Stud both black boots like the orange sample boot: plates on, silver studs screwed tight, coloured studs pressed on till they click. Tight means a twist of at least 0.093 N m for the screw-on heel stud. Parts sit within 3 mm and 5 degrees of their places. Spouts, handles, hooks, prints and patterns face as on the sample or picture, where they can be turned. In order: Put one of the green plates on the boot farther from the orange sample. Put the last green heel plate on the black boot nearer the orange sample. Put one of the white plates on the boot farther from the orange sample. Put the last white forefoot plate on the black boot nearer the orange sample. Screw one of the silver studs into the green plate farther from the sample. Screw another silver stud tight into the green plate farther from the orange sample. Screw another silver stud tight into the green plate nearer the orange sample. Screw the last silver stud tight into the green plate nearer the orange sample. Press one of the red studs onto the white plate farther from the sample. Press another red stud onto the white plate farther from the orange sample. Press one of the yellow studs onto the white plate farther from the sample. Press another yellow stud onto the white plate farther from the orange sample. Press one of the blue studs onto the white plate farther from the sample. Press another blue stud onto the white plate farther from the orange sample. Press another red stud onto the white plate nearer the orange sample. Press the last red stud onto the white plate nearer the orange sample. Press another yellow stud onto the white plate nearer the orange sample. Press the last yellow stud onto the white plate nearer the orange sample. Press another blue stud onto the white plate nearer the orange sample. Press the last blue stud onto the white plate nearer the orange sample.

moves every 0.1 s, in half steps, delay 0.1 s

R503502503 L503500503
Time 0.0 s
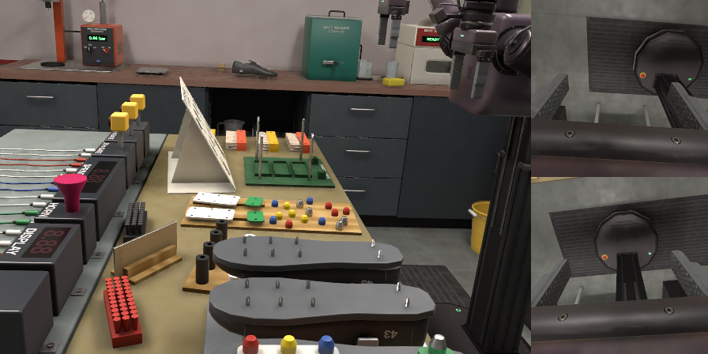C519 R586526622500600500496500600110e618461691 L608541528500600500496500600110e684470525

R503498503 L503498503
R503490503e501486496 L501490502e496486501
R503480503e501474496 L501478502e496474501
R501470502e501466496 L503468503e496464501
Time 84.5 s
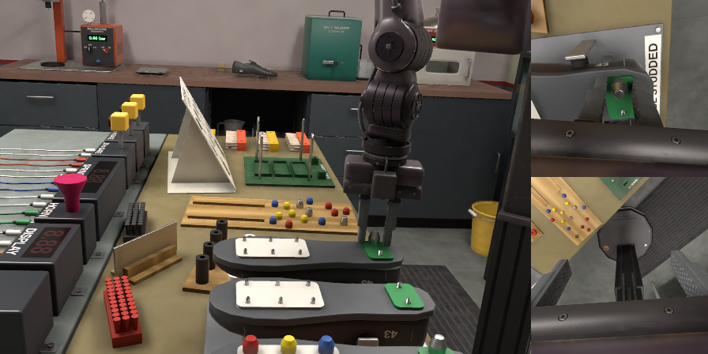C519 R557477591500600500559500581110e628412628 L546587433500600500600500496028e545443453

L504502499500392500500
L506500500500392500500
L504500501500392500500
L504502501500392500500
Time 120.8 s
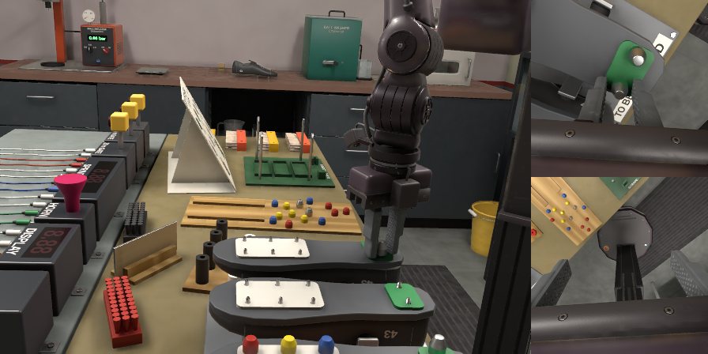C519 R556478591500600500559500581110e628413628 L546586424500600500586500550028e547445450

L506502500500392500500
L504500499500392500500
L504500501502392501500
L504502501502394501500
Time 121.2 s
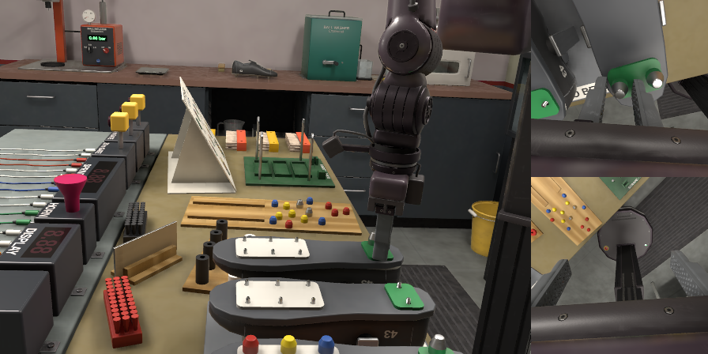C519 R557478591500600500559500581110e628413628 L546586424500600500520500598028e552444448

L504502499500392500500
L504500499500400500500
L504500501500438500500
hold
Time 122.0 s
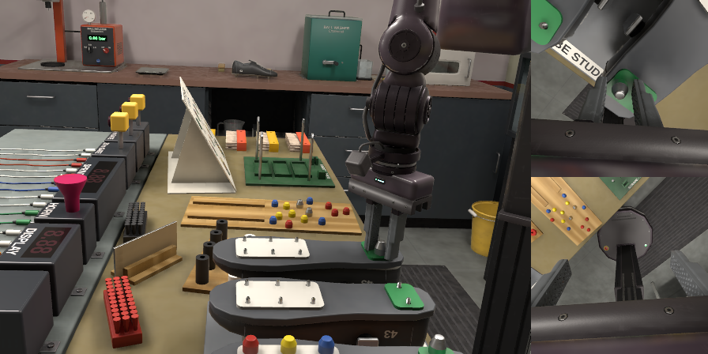C519 R556478591500600500559500581110e628413628 L546586424500600500436500577028e559443444

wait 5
L506502500
hold
hold
L506502500500548500500
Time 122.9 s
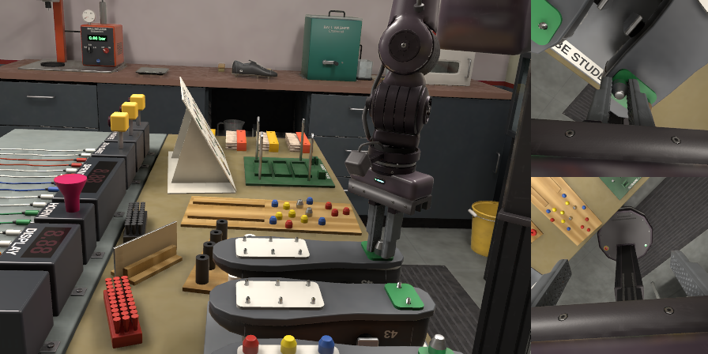C519 R556478591500600500559500581110e628413628 L546586424500600500436500577017e559443444

L506502500500594500500
L506502500500606500500
L506502500500608500500
L506502500500608500500
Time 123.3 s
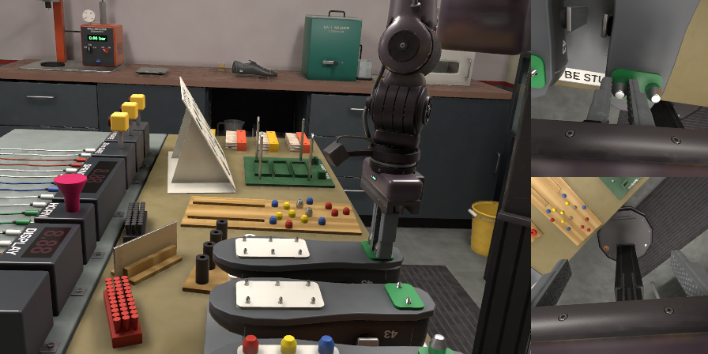C519 R556478591500600500559500581110e628413628 L546586424500600500496500600017e555443446

L506502500500610500500
L506502500500610500500
L506502500500608500500e469514515
L506502500500608500500
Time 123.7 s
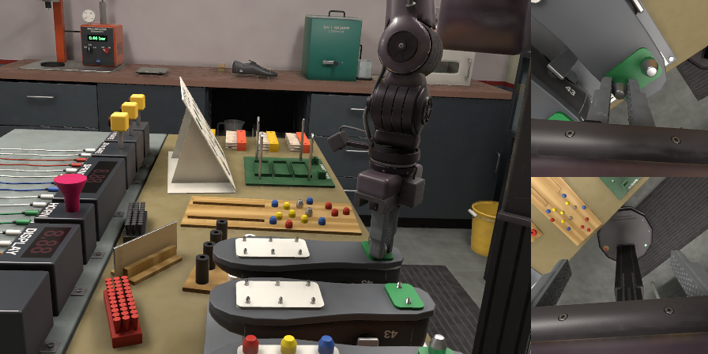C519 R556478591500600500559500581110e628413628 L546587424500600500572500569017e550444449

L506502500500608500500
L506502500500610500500
L506502500500608500500
L506502500500608500500
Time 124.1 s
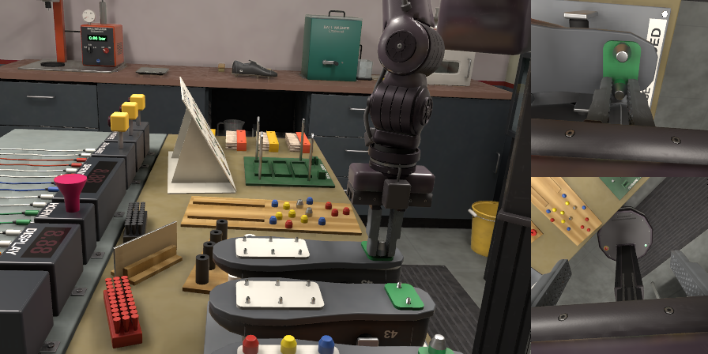C519 R556478591500600500559500581110e628413628 L546587424500600500600500493016e544446452

L506502500500608500500
L506502500500608500500
L506502500499610502500
L506502500499608502500
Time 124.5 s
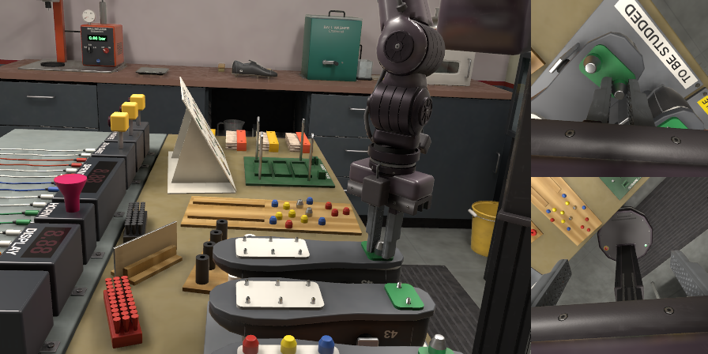C519 R556478591500600500559500581110e628413628 L546587424500600500562500421016e541448455

L506502500500608500500
L506502500498610499500
L506502500498608499500
L506502500500608500500
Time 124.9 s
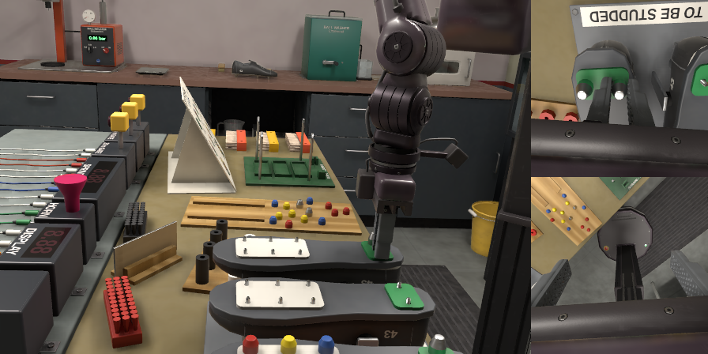C519 R556478591500600500559500581110e628413628 L546587424500600500483500402016e537450457

L506502500500608500500
L506502500498608499500
L506502500500608500500
L506502500500608500500e482518514
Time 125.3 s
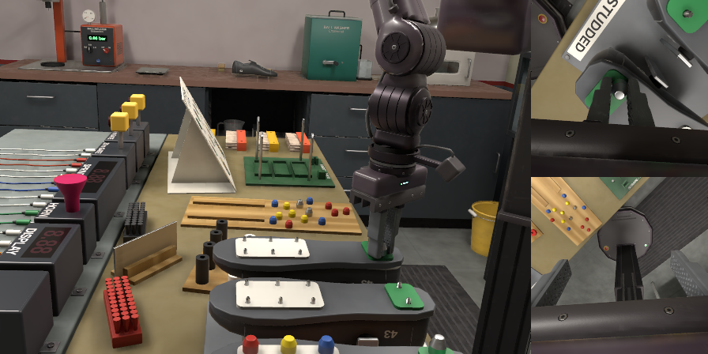C519 R556478591500600500559500581110e628413628 L546587424500600500416500447016e534452459

L506502500499608502500
L506502500500610500500
L506502500500602500511
L506502500500562500500
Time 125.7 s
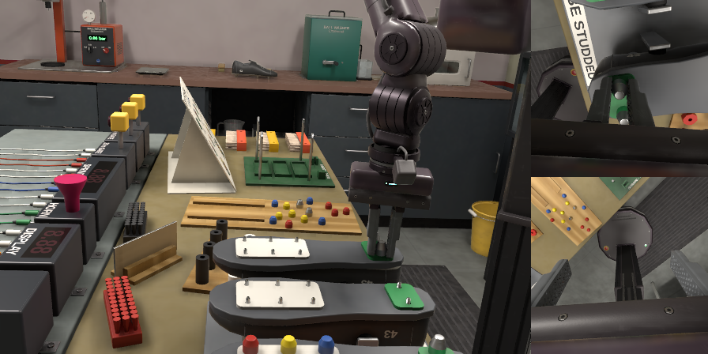C519 R556478591500600500559500581110e628412628 L546587424500600501404500526016e530455462

hold
hold
L504500501499492502500
L502500501499454502500
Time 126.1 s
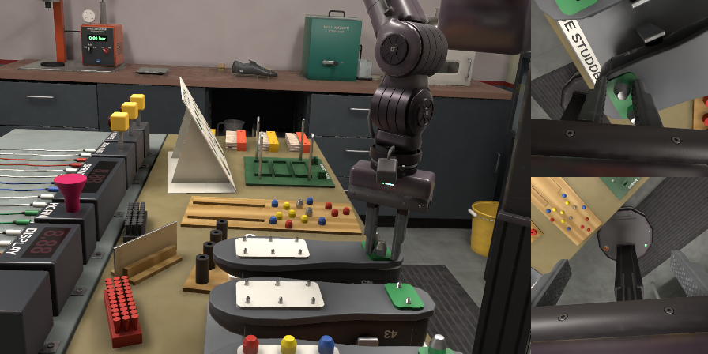C519 R557477591500600500559500581110e628412628 L547587423500600500409500542027e530456463

L501500502500412500500
L504500501500396500500
L504500501500394500500
L506500500500392500500
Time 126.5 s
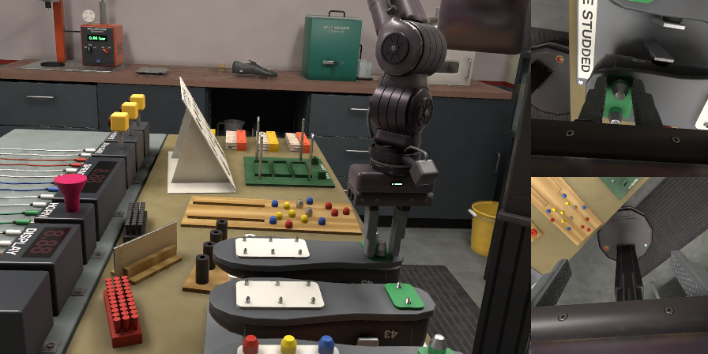C519 R556478591500600500559500581110e628412628 L547587423500600500402500478027e532454461

L506500500500392500500e511494490
L504500501502392501500
L504500501500392500500
L504500501500392500500
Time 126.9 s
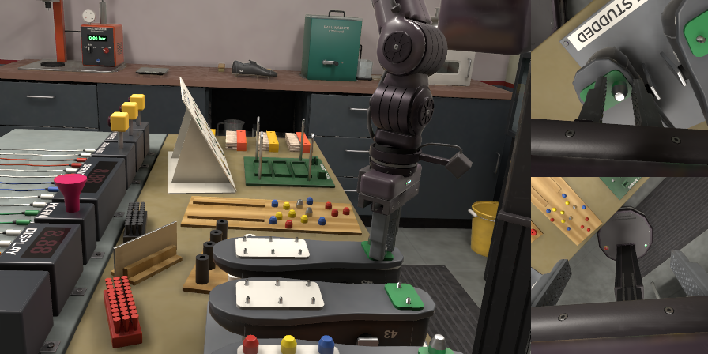C519 R557478591500600500559500581110e628413628 L547586423500600500450500413027e535451459

L504500501500392500500
L504502499500392500500
L504502501500392500500
L504500501500392500500
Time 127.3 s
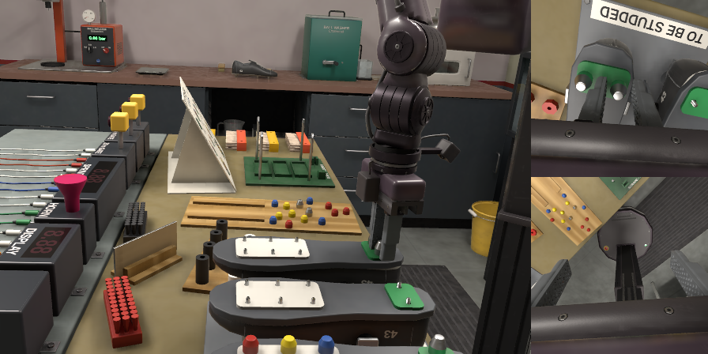C519 R557478591500600500559500581110e628412628 L547587423500600500532500405027e538449456

L504500499500392500500
L504500499500392500500
L504502501500392500500
L504502501500394500500
